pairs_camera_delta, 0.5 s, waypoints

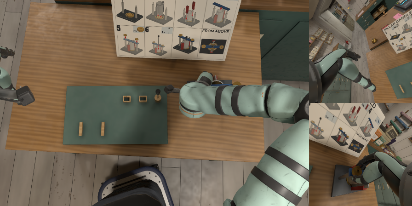R 147 -53 862, 1 22 97, 57 -80 18, 27, tips 13 20 104, 20 59 105, 6 60 105. L -270 -51 503, 0 22 98, 33 92 -21, 81, tips 13 10 103, 18 -89 104, 3 -90 105. Base. Camera 1829, 0 -22 -98

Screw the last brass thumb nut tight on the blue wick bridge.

R: position x=-1 y=-1 z=+1 rotation rx=+0.4 ry=+3.9 rz=+19.2 grip=-18 thumb thumb_x=+1 thumb_y=+10 thumb_z=-2 index index_x=-1 index_y=-6 index_z=-1 middle middle_x=+0 middle_y=-6 middle_z=-1 | L: position x=-1 y=-1 z=+1 | base forward=+0 left=+0 turn_left=+0.0
